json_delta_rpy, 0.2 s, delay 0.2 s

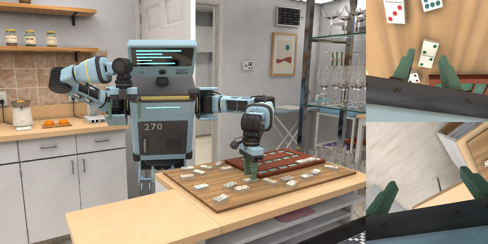R 396 -172 263, 0 0 -100, 0 100 0, 110. L 575 325 46, -1 1 -100, -99 -17 0, 43. Base. Camera 1668 -57 470, -98 10 -18, 11 99 -1

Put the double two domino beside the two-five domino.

{"left": {"position": {"x": -3.0, "y": 5.9, "z": -10.9}}}
